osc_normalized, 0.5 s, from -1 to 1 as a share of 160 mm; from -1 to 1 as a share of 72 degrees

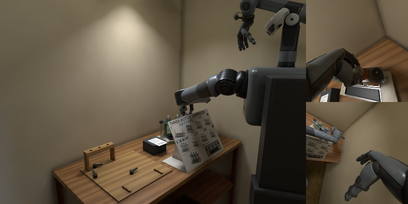R 385 118 691, -6 -39 -92, 89 39 -23, 96, tips 17 -13 122, 29 106 123, 6 107 125, -18 107 121. L 619 480 188, -1 2 -100, -39 -92 -1, 27, tips 17 -27 123, 26 -71 124, 6 -70 124, -14 -43 56. Base. Camera -967 268 653, 93 29 -23, 29 -96 -1

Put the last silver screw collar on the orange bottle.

[0.000, -0.001, 0.002, 0.000, 0.000, 0.000, -1.00, 0.000, 0.000, 0.000, 0.000, 0.000, 0.000, 0.000, 0.000, 0.000, 0.000, 0.000, 0.000, -0.011, 0.006, -0.006, -0.001, 0.011, -0.683, 0.75, 0.000, 0.000, 0.000, 0.000, 0.000, 0.000, 0.000, 0.000, 0.000, 0.000, 0.000, 0.000, 0.000, 0.000, 0.000]
